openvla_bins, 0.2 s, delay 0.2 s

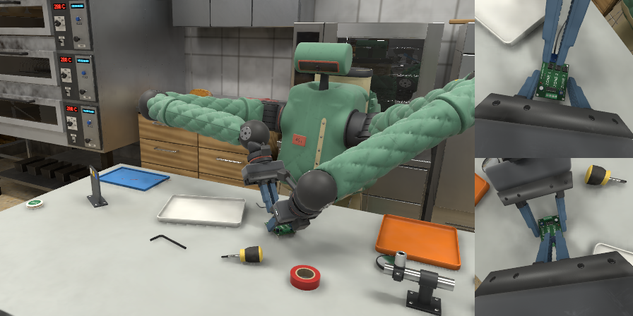R 94 131 1016, 23 93 -29, -92 11 -37, 9. L 115 174 1004, -27 50 82, 92 -11 37, 54. Camera 490, 1 -95 -31

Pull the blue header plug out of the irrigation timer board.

128 125 127 128 128 128 0 128 127 128 128 128 128 102
